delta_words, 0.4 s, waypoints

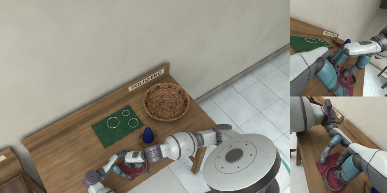R -127 1599 618, -4 100 1, -94 -4 33, 16, tips 21 40 151, 30 77 154, 6 76 152. L -147 1598 620, 85 53 1, -5 11 -99, 119, tips 24 10 151, 30 -132 153, 5 -129 154. Base. Camera 1619, -3 82 57, 100 4 0

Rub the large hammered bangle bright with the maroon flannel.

R left 2 down 1 away 2 tipaway 0 close 16t503526491i500482493m500494498 L right 3 down 7 near 1 tipaway 0 close 3t494497500i501504502m496500501 B500500500
